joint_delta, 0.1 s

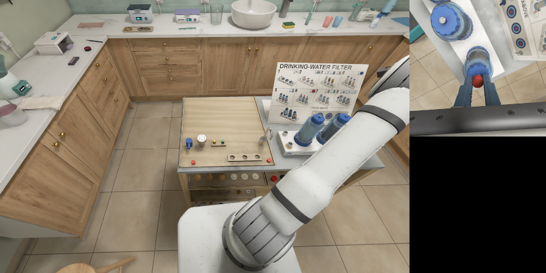R joints 58 46 58 0 76 59, 417 -579 224, 0 0 -100, 88 -47 0, 18. Torso joints 499. Base. Camera -2 142 703, 60 -6 -80, -10 -100 0

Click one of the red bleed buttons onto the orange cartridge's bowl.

R500502509500489500492 B500500500
